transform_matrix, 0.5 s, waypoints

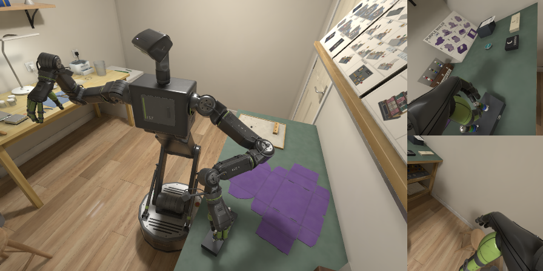R 255 -440 342, 0 0 -100, 100 0 0, 96, tips 15 -12 123, 21 106 124, 4 106 125, -13 107 122, -28 104 102. L 456 365 90, 1 1 -100, -74 -67 -1, 18, tips 15 -31 124, 24 -64 125, 6 -63 125, -10 -41 63, -22 -39 57. Base. Camera 850 362 835, -79 -15 -60, -23 97 6
right matrix: 0.000 1.000 -0.001 0.255 1.000 0.000 0.001 -0.440 0.001 -0.001 -1.000 0.342; gripper: 0.096; thumb: 0.015 -0.012 0.123; index: 0.021 0.106 0.124; middle: 0.004 0.106 0.125; ring: -0.013 0.107 0.122; little: -0.028 0.104 0.102
left matrix: 0.674 -0.739 0.010 0.456 -0.739 -0.674 0.008 0.365 0.001 -0.013 -1.000 0.090; gripper: 0.018; thumb: 0.015 -0.031 0.124; index: 0.024 -0.064 0.125; middle: 0.006 -0.063 0.125; ring: -0.010 -0.041 0.063; little: -0.022 -0.039 0.057
base: 0.000 0.000 0.000

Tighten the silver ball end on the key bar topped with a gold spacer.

right matrix: 0.000 1.000 -0.002 0.256 1.000 0.000 0.001 -0.441 0.001 -0.002 -1.000 0.342
left matrix: 0.988 -0.153 0.008 0.457 -0.153 -0.988 0.007 0.364 0.007 -0.008 -1.000 0.095; middle: 0.007 -0.063 0.125; ring: -0.010 -0.041 0.066; little: -0.021 -0.039 0.060
